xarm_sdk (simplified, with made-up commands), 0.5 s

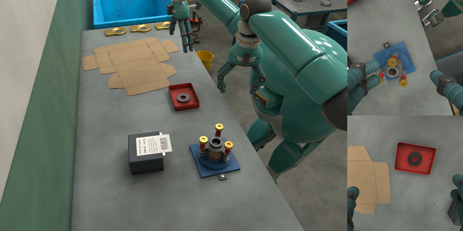R 400 -258 272, 0 0 -100, 0 100 0, 126, tips 0 -75 146, 12 74 147, -12 74 147. L 361 72 254, 1 1 -100, -80 60 -1, 70, tips 0 44 145, 12 -43 146, -12 -43 146. Base. Camera 778 530 715, -29 -66 -70, -91 42 -1
right.set_servo_cartesian([399.9, -258.5, 271.7, 180.0, 0.0, 179.9])
right.set_gripper_position(850)
right.move_thumb(0.0, -74.9, 145.6)
right.move_index(11.5, 73.7, 146.7)
right.move_middle(-11.5, 73.7, 146.7)
left.set_servo_cartesian([360.8, 71.9, 254.2, -179.6, 0.7, -127.1])
left.set_gripper_position(470)
left.move_thumb(0.0, 44.0, 145.2)
left.move_index(11.5, -42.7, 146.4)
left.move_middle(-11.5, -42.9, 146.4)
base.move(0.0, 0.0, 0.0)

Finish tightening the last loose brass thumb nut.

finish()
